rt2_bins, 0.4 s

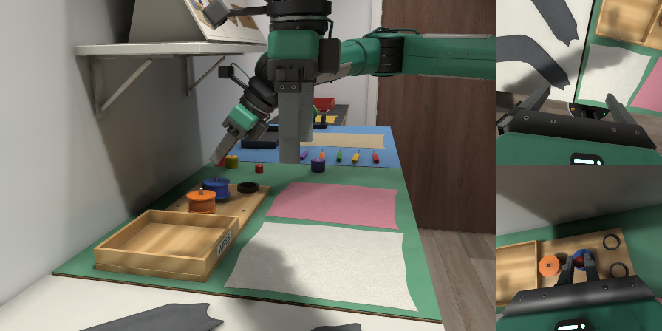R 768 -94 112, 60 0 -80, -2 -100 -1, 21. L 560 242 214, 0 0 -100, 0 -100 0, 110. Base. Camera 490 748 313, 24 -94 -24, -97 -24 -2

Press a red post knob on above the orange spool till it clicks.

0 134 185 126 128 128 128 253 128 129 128 128 128 128 0 128 128 128
